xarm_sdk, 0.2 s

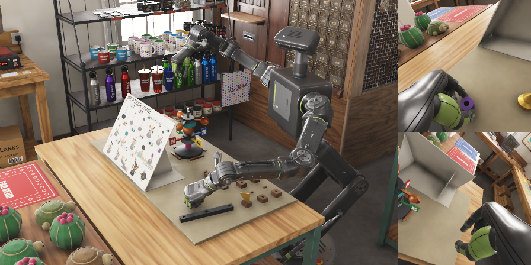R 482 -323 310, -1 0 -100, 99 17 -1, 8, tips 15 30 124, 15 63 126, 7 43 75, -10 40 66, -21 39 59. L 623 337 29, -9 -36 -93, -97 23 0, 12, tips 15 -27 125, 15 -64 126, 6 -44 74, -10 -41 66, -21 -39 60. Base. Camera 1053 1734 1008, -28 -86 -42, -95 31 0
right.set_servo_cartesian([481.7, -322.7, 310.0, -179.3, 0.1, 99.7])
right.set_gripper_position(73)
right.move_thumb(15.1, 29.9, 124.2)
right.move_index(15.5, 62.8, 125.6)
right.move_middle(6.5, 43.3, 74.6)
right.move_ring(-10.0, 40.5, 65.7)
right.move_little(-21.4, 39.3, 59.2)
left.set_servo_cartesian([622.6, 337.3, 29.3, 180.0, -22.0, -103.4])
left.set_gripper_position(105)
left.move_thumb(15.3, -26.9, 124.8)
left.move_index(15.2, -63.9, 125.8)
left.move_middle(6.2, -43.6, 74.1)
left.move_ring(-9.7, -40.5, 65.6)
left.move_little(-21.3, -39.3, 59.7)
base.move(0.0, 0.0, 0.0)

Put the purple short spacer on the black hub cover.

right.set_servo_cartesian([481.8, -322.6, 310.0, -179.3, 0.1, 99.7])
right.set_gripper_position(76)
right.move_thumb(15.3, 29.5, 124.2)
right.move_index(15.3, 62.8, 125.6)
right.move_middle(6.5, 43.2, 74.6)
right.move_ring(-10.0, 40.5, 65.4)
right.move_little(-21.1, 39.2, 59.3)
left.set_servo_cartesian([622.9, 336.9, 37.0, 180.0, -22.0, -103.4])
left.set_gripper_position(0)
left.move_thumb(16.3, -46.5, 118.8)
left.move_index(18.3, -43.5, 118.8)
left.move_middle(6.2, -43.5, 71.6)
left.move_ring(-9.7, -40.5, 63.2)
left.move_little(-21.3, -39.3, 57.7)
base.move(0.0, -0.1, 0.0)
